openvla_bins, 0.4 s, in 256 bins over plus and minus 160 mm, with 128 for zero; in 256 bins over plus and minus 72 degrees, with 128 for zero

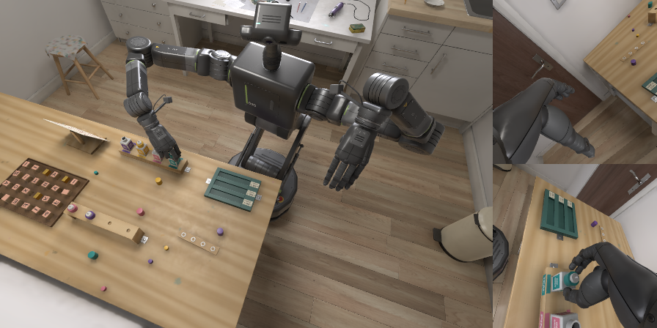R -294 -42 979, -3 54 84, 69 62 -37, 33, tips 15 23 124, 23 71 126, 6 70 125, -10 40 66, -22 39 60. L 246 8 678, -3 55 84, 50 -72 49, 96, tips 15 12 123, 21 -106 124, 4 -106 125, -13 -107 122, -28 -104 102. Base. Camera 901, 2 -55 -84

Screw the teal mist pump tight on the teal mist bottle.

128 128 128 130 93 73 87 128 128 128 128 128 128 128 128 128 128 128 128 128 128 128 128 129 128 128 128 128 255 128 128 128 128 128 128 128 128 128 128 128 128 128 128 128 128 128 128
